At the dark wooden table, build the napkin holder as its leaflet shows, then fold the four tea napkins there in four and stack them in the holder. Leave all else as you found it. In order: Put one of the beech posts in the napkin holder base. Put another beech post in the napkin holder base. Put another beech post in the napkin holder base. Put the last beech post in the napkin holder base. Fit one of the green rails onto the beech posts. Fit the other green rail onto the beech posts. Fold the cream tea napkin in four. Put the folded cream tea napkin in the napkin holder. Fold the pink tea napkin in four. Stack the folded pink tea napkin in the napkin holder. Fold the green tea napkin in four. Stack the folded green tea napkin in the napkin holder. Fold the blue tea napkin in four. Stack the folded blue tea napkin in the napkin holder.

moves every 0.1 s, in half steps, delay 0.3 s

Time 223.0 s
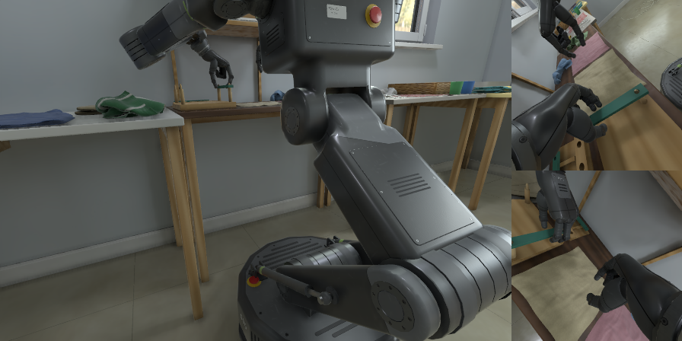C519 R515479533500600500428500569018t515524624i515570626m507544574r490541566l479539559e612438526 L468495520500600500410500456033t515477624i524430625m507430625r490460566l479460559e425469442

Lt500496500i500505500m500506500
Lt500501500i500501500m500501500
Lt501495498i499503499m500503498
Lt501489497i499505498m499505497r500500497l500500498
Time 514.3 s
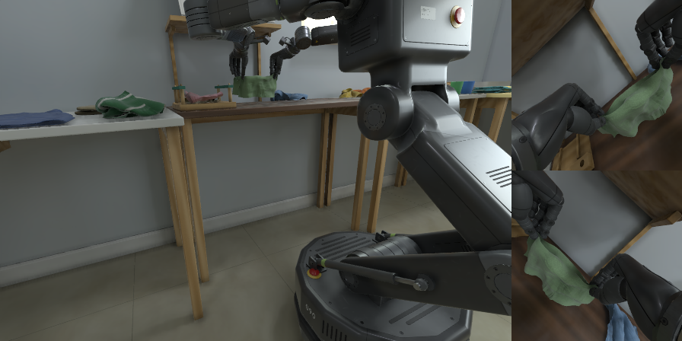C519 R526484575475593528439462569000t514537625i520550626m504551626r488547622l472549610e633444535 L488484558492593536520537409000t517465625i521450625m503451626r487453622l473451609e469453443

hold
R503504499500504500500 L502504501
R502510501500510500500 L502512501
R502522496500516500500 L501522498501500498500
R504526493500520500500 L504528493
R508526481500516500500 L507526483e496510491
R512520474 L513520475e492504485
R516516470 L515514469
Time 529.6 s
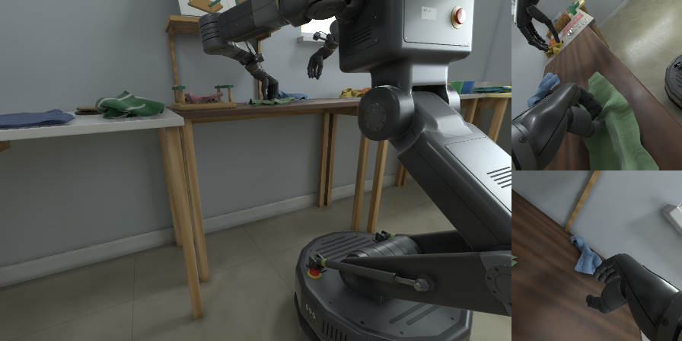C519 R578486572492598516460482590037t515521624i521573625m504573625r487574622l473575610e665418527 L520513535501600500410501457011t515468625i521441626m504444626r487449622l472443609e476461453

Lt500490497i500508499m500504498
L497508496t501483494i499512497m500505497
Lt502476490i499515495m501506496
Li499514494m501507496
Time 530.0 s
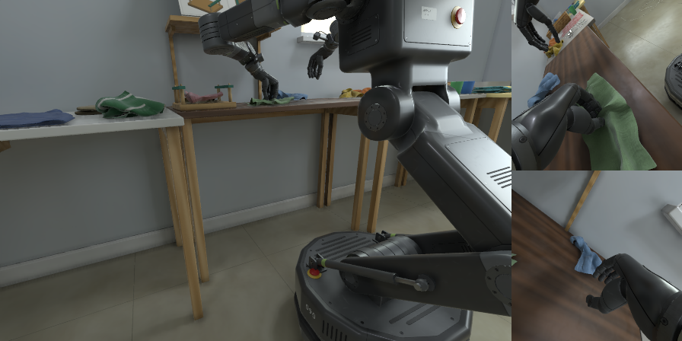C519 R578486572492598516460482590037t515521624i521573625m504573625r487574622l473575610e665418527 L520513535501600501410501457005t515464625i521443625m504447626r487452622l473451610e476460453

hold
L498508495t502478491
hold
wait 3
Li498513495
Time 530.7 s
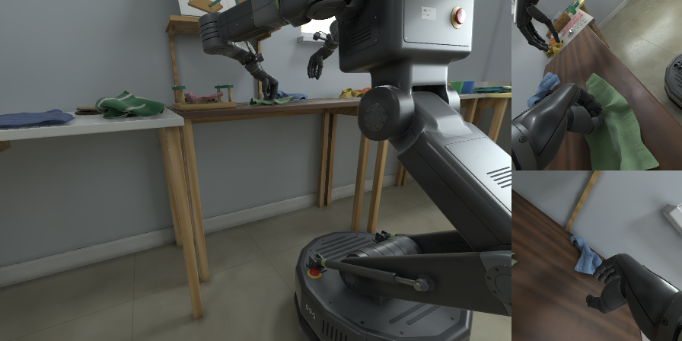C519 R577486572492598516460482590037t515521624i521573625m504573625r487574622l473575610e665418527 L520513535500600500410500457000t515461624i521446626m504447626r487453622l473451610e476460453

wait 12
L499496497
L499492497
L499482497
L499472497
L500460496
L502454496
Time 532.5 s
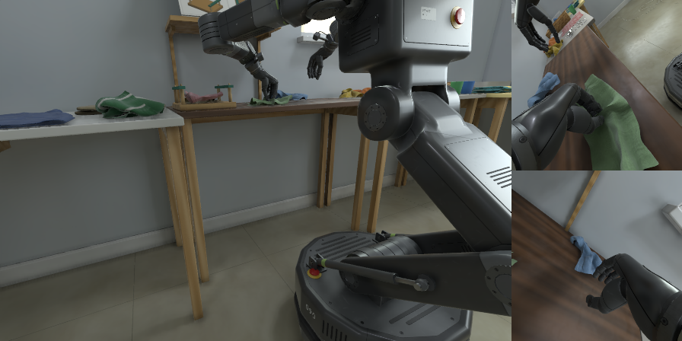C519 R577487572492598516460482590037t515521624i521573625m504573625r487574622l473575610e665418527 L520512535500600500410500457000t516460624i521446626m504447626r487453622l473451610e476460453

L501446498
L500446500
L501462498
hold
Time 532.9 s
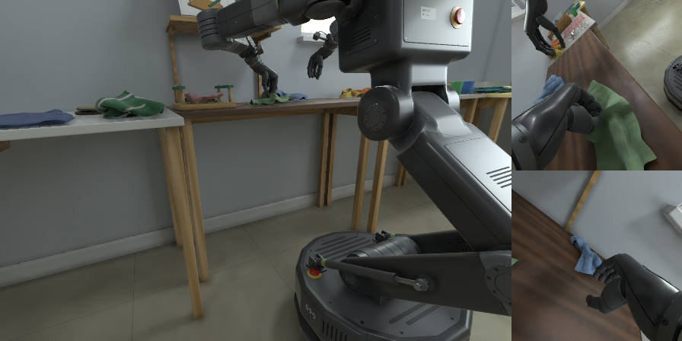C519 R577486572492598516460482590037t515521624i521573625m504573625r487574622l473575610e666418527 L520505535500600500410500457000t516460624i521446626m504447626r487453622l473451610e475458453

hold
hold
hold
L501486498
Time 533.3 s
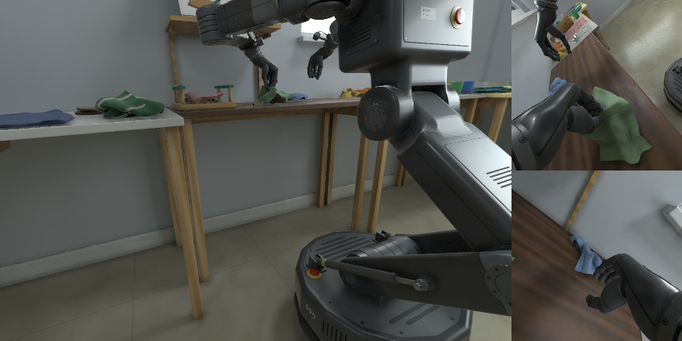C519 R577486572492598516460482590037t515521624i521573625m504573625r487574622l473575610e666418527 L520499535500600500410500457000t516460624i521446626m504447626r487453622l473451610e475455453

L501474498e502482505
L500464500
L501466498
L501478498
L501488498
hold
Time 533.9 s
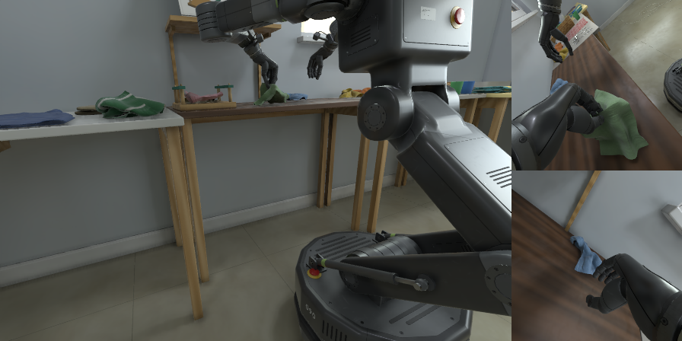C519 R577486572492598516460482590037t515521624i521573625m504573625r487574622l473575610e666418527 L520496535500600500410500457000t516460624i521446626m504447626r487453622l473451610e475452454

hold
hold
L499486497
L499472497
L497450496
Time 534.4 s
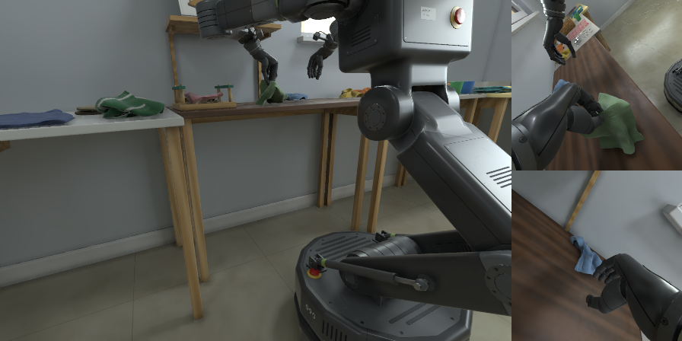C519 R577487572492598516460482590037t515521624i521573625m504573625r487574622l473575610e666418527 L520493535500600500410500457000t516460624i521446626m504447626r487453622l473451610e475451454

L496438495
L494432494
L490436493500498500500
L489444492500488500500e494470490
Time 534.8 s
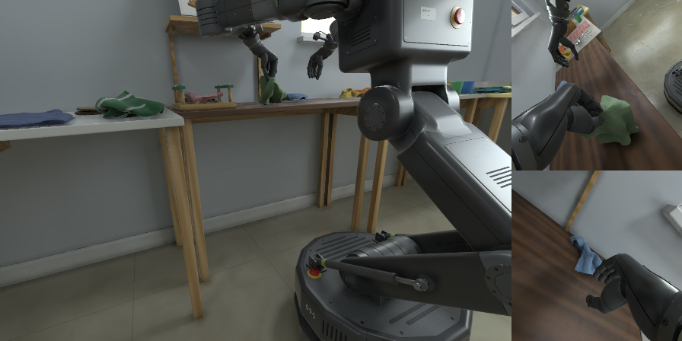C519 R577487572492598516460482590037t515521624i521573625m504573625r487574622l473575610e666418527 L519487535500600500410500457000t516460624i521446626m504447626r487453622l473451610e475449454

L487456491500478500500e490470481
L488462489499474502500
L488462489500472500500
L486464488500472500500
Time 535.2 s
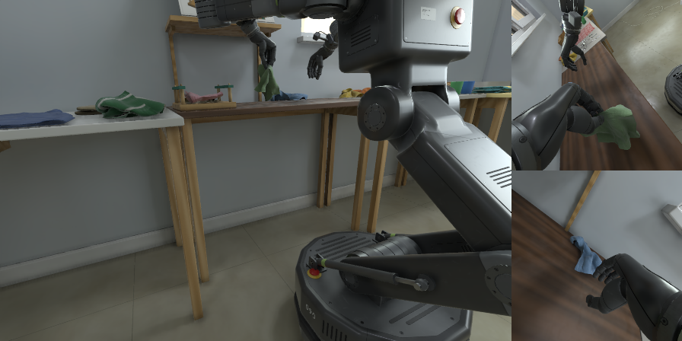C519 R577487572492598516460482590037t515521624i521573625m504573625r487574622l473575610e666418527 L517476534500600500412500453000t516460624i521446626m504447626r487453622l473451610e475444453

L483466489500472500500
L483464489500474500500
L483466489500474500500
L487468491502478501500
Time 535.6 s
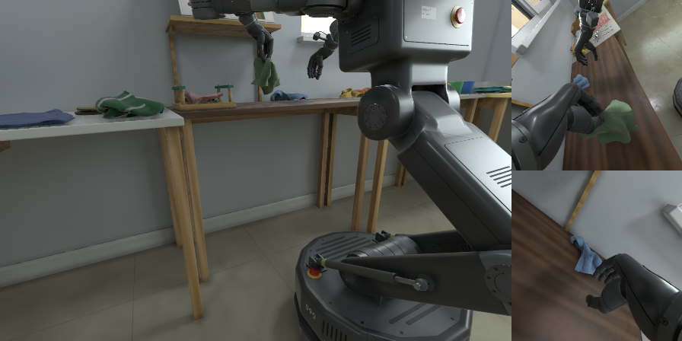C519 R577487572492598516460482590037t515521624i521573625m504573625r487574622l473575610e665418527 L515469532500600500422500438000t516460624i521446626m504447626r487453622l473451610e472440448

L491478491500484500500
L496486495500490500500
hold
hold
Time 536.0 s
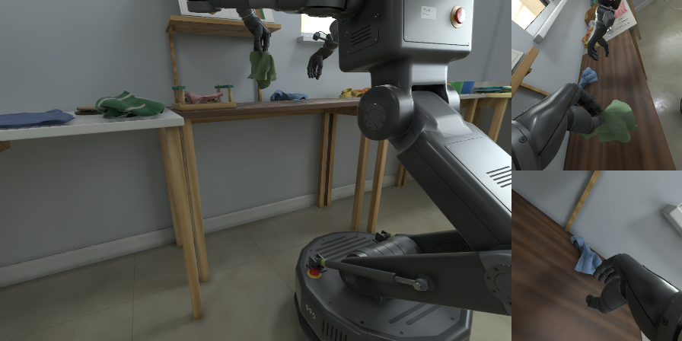C519 R577487572492598516460482590037t515521624i521573625m504573625r487574622l473575610e665418527 L512464530500600500433500426000t516460624i521446626m504447626r487453622l473451610e470436444

hold
L502498496
hold
hold
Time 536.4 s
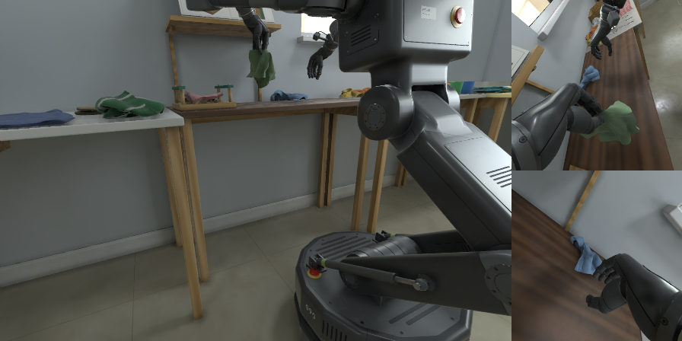C519 R577487572492598516460482590037t515521624i521573625m504573625r487574622l473575610e665418527 L511463530500600500435500424000t516460624i521446626m504447626r487453622l473451610e470435443

hold
hold
hold
hold
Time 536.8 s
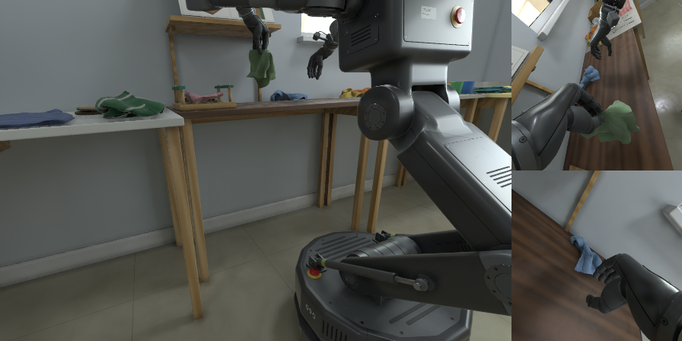C519 R577487572492598516460482590037t515521624i521573625m504573625r487574622l473575610e665418527 L511463530500600500435500424000t516460624i521446626m504447626r487453622l473451610e470435443

hold
L499498497
L491496495502496501500
L480496491504488500500
